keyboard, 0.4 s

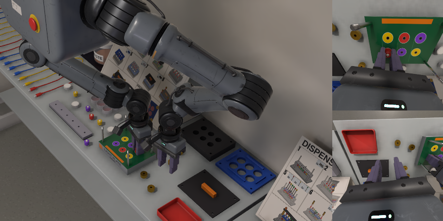R 58 1243 1214, 0 100 0, -75 0 66, 36. L -39 1337 1380, 0 100 0, -49 0 87, 17. Base. Camera 1381, 3 64 77, 100 -4 0

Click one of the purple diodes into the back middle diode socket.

L> z12
